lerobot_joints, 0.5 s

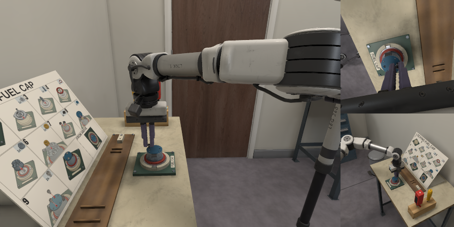R joints -49 105 97 93 75 83 -136, 781 30 80, -1 0 -100, 100 8 -1, 8. Torso joints 622. Camera 681 565 385, 6 -93 -37, -100 -6 -1
{"j1.pos": -49.5, "j2.pos": 104.7, "j3.pos": 96.6, "j4.pos": 93.0, "j5.pos": 75.3, "j6.pos": 83.4, "j7.pos": -136.2, "grip.pos": 7, "t1.pos": 621.8}

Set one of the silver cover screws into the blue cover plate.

{"j1.pos": -49.4, "j2.pos": 104.1, "j3.pos": 97.3, "j4.pos": 93.2, "j5.pos": 76.0, "j6.pos": 82.6, "j7.pos": -136.4, "grip.pos": 0, "t1.pos": 621.9}
